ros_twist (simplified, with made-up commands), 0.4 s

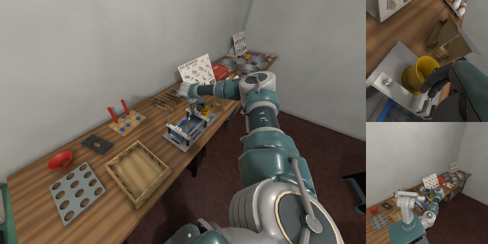R 574 -477 102, -13 -3 -99, 26 -96 0, 37, tips 15 21 124, 24 72 125, 6 73 125, -10 40 65, -22 40 58. Base. Head -35 45. Camera 120 -52 626, 58 -40 -71, -57 -82 0

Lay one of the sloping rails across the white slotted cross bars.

twist: {linear: {x: -0.001, y: 0.001, z: 0.092}, angular: {x: 0.00, y: 0.00, z: 0.00}}
gripper: {position: 0.037}
thumb: {thumb_x: 0.000, thumb_y: 0.000, thumb_z: 0.000}
index: {index_x: 0.000, index_y: 0.000, index_z: 0.000}
middle: {middle_x: 0.000, middle_y: 0.000, middle_z: 0.000}
ring: {ring_x: 0.000, ring_y: 0.000, ring_z: 0.000}
little: {little_x: 0.002, little_y: 0.000, little_z: 0.003}
cmd_vel: {linear: {x: 0.000, y: 0.000}, angular: {z: 0.000}}
head: {pan: 0.00, tilt: 0.00}
